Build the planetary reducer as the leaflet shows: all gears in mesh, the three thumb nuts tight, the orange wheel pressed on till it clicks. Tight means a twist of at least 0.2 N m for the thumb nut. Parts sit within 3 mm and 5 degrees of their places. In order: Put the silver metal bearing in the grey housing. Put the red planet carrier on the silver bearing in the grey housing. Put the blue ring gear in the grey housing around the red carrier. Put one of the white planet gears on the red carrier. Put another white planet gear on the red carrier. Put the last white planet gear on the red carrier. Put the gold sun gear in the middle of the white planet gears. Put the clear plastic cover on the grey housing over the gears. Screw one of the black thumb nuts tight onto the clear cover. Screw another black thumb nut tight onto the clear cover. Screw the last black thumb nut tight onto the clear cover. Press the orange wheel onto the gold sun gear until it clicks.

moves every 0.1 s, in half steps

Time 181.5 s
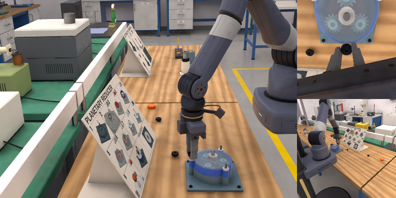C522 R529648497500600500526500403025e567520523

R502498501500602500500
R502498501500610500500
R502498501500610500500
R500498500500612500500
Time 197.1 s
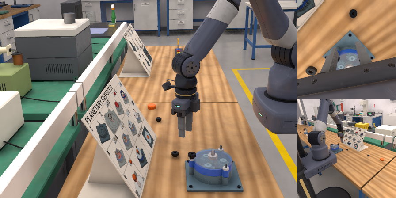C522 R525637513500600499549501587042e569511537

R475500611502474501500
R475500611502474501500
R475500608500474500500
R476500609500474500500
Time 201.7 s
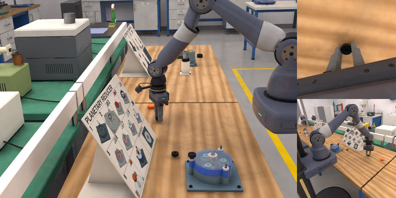C522 R503664605500600500461500592025e548536589

R510416480502456501500
R517408464500440500500
R524416440500434500500
R532434423498434499500
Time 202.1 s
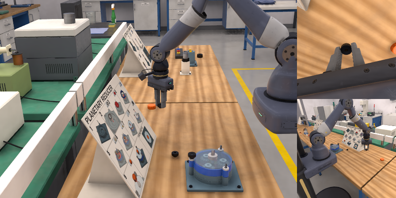C522 R506648599499600501432499574025e557521581

R537452410498432499500
R539468404500434500500
R539480400500434500500
R541488401498434499500
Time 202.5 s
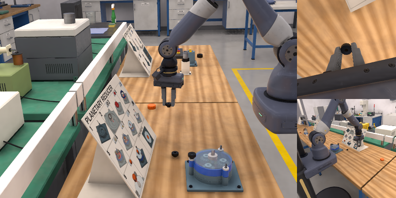C522 R515638576499600501403499524025e564511569

R541496401498434499500
R540498398500434500500
R541498396500434500500
R542498399498434499500
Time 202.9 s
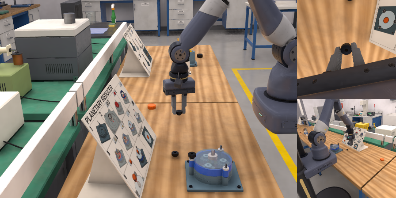C522 R524637554500600501404500473025e568507557

R541500401498434499500
R542500399499434502500
R542500399499434502500
R542498399498434499500
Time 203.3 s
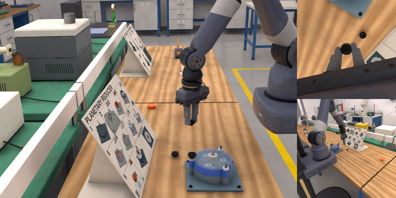C522 R533638531499600501429500429025e573506544

R540498398498434499500
R540500398498434499500
R542500399498434499500
R541498401498434499500
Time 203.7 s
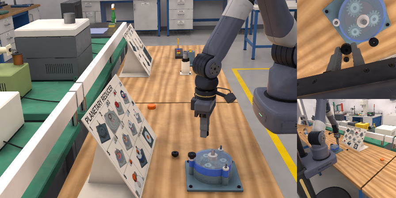C522 R541638511499600500467500406025e578506532

R541498401498434499500
R539500400500434500500
R537506408500438500500
R531514421498446499500
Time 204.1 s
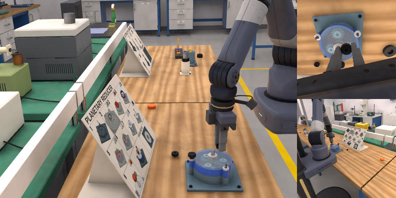C522 R550638487499600501523501403025e583509520

R519526453498464499500
R508532484498482499500
R500522500
hold
